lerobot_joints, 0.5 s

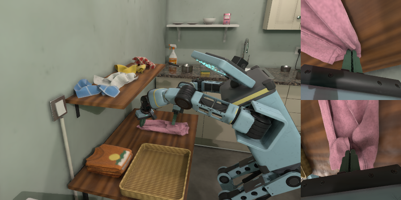R joints 114 37 -80 115 80 -73 76, 491 -58 838, 16 38 -91, 5 -93 -37, 2. L joints 142 -10 -145 49 145 -47 173, 699 -17 822, 27 -18 -95, 69 72 6, 2. Torso joints 305. Base. Camera 321 1162 1491, 24 -90 -37, -97 -26 -1
{"right_j1.pos": 113.8, "right_j2.pos": 36.7, "right_j3.pos": -80.4, "right_j4.pos": 115.0, "right_j5.pos": 80.3, "right_j6.pos": -72.9, "right_j7.pos": 76.2, "right_grip.pos": 2, "left_j1.pos": 142.0, "left_j2.pos": -9.6, "left_j3.pos": -144.5, "left_j4.pos": 48.9, "left_j5.pos": 145.0, "left_j6.pos": -47.4, "left_j7.pos": 172.8, "left_grip.pos": 2, "t1.pos": 305.0, "forward.pos": 0.0, "left.pos": 0.0, "turn_left.pos": 0.0}

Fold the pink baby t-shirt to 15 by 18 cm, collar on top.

{"right_j1.pos": 113.7, "right_j2.pos": 37.3, "right_j3.pos": -80.3, "right_j4.pos": 115.3, "right_j5.pos": 80.3, "right_j6.pos": -72.9, "right_j7.pos": 76.1, "right_grip.pos": 15, "left_j1.pos": 141.6, "left_j2.pos": -10.1, "left_j3.pos": -144.5, "left_j4.pos": 47.9, "left_j5.pos": 144.9, "left_j6.pos": -48.1, "left_j7.pos": 172.6, "left_grip.pos": 11, "t1.pos": 305.0, "forward.pos": 0.0, "left.pos": 0.0, "turn_left.pos": 0.0}
